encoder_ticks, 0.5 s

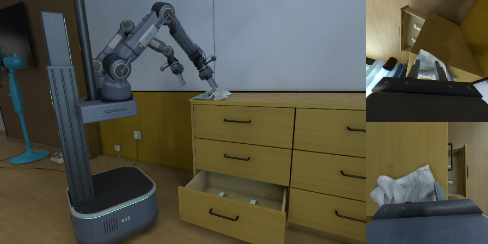R joints -2 42 0 87 -63 43 -77, 617 -276 814, 38 -32 -86, -83 -53 -17, 36. L joints -20 46 11 89 -20 35 -6, 521 -77 841, 21 -37 -90, 74 67 -10, 36. Torso joints 403. Camera -258 -1247 921, 53 81 -24, 83 -56 -5
2023,2531,2044,3036,1332,2541,1171,36,1820,2572,2172,3061,1820,2443,1977,36,403

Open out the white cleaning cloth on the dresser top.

2126,2560,2114,2954,1360,2543,798,36,1799,2708,2222,2945,1771,2353,1866,36,403
